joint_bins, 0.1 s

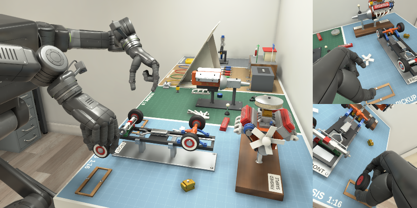R joints 123 46 -116 123 -121 66 -94, 501 -160 852, 0 -1 -100, 100 0 0, 24, tips 15 19 124, 14 72 126, 6 43 69, -9 40 61, -21 39 55. L joints 83 55 -64 122 64 -67 77, 508 119 912, 0 -48 -88, -100 -1 0, 34, tips 15 -13 124, 15 -81 126, 6 -44 74, -10 -40 66, -22 -39 60. Torso joints 175. Base. Camera 790 -640 1181, -28 88 -38, 96 29 -2

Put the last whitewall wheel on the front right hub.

128 120 131 121 132 129 128 25 128 128 128 128 128 128 128 128 128 128 128 128 128 128 128 128 128 128 128 128 128 128 90 128 128 128 128 128 128 128 128 128 128 128 128 128 128 128 128 128 128 128
